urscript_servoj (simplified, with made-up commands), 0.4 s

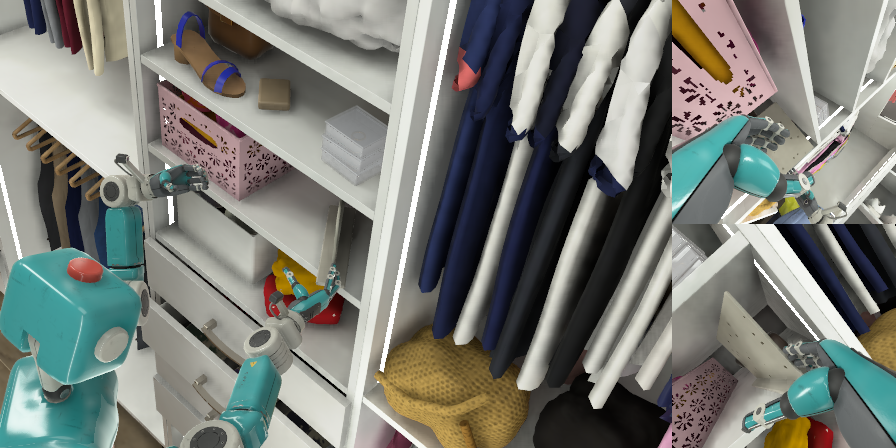R joints 107 -8 -99 69 -14 -22 -146, 393 239 56, -6 99 12, 100 6 0, 63, tips 10 -8 81, 14 69 82, 2 70 83, -8 70 80, -18 68 68. L joints 19 48 81 92 112 -84 63, 193 412 96, 42 -80 44, -84 -52 -15, 40, tips 10 -6 82, 14 -56 83, 3 -56 83, -9 -56 81, -18 -58 72. Torso joints 411. Camera 266 -716 1057, 12 72 -68, 99 -9 8
right: servoj([1.8589, -0.1372, -1.7234, 1.1984, -0.2410, -0.3780, -2.5535])
right: rq_move(0)
right: set_thumb([0.010, -0.008, 0.081])
right: set_index([0.014, 0.069, 0.082])
right: set_middle([0.002, 0.070, 0.083])
right: set_ring([-0.008, 0.070, 0.080])
right: set_little([-0.018, 0.068, 0.068])
left: servoj([0.3293, 0.8434, 1.4077, 1.5992, 1.9555, -1.4727, 1.1083])
left: rq_move(96)
left: set_thumb([0.010, -0.006, 0.082])
left: set_index([0.014, -0.056, 0.083])
left: set_middle([0.003, -0.056, 0.083])
left: set_ring([-0.009, -0.056, 0.081])
left: set_little([-0.018, -0.058, 0.072])
set_torso([0.411])

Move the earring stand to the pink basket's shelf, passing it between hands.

right: servoj([1.8178, -0.3041, -1.6954, 0.9178, -0.2909, -0.2661, -2.5342])
right: set_thumb([0.010, -0.007, 0.081])
right: set_little([-0.018, 0.069, 0.068])
left: servoj([0.3293, 0.8423, 1.4072, 1.6029, 1.9555, -1.4716, 1.1101])
left: rq_move(95)
left: set_thumb([0.010, -0.005, 0.082])
left: set_little([-0.018, -0.057, 0.072])
